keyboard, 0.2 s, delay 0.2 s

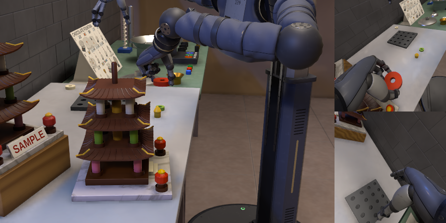R -197 224 1585, 0 100 0, -92 0 -39, 96, tips 15 -12 123, 21 106 124, 4 106 125, -13 107 122, -28 104 102. L -17 328 1189, 21 94 28, 80 0 -60, 32, tips 16 -13 124, 15 -76 125, 7 -44 65, -10 -41 58, -21 -41 53. Base. Camera 540, 0 34 94, 100 0 0

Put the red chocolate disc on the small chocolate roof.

L> a17 r32 s27 x15
